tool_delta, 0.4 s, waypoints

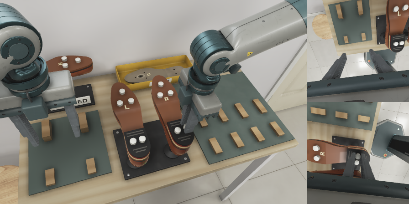R 136 541 355, 0 100 0, 31 0 -95, 17. L -184 459 262, 0 100 0, 95 0 30, 77. Base. Camera 736, 6 78 62, 100 -7 0

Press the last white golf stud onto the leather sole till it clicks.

R501499514500500499483 L500500500500500499500 B500500500
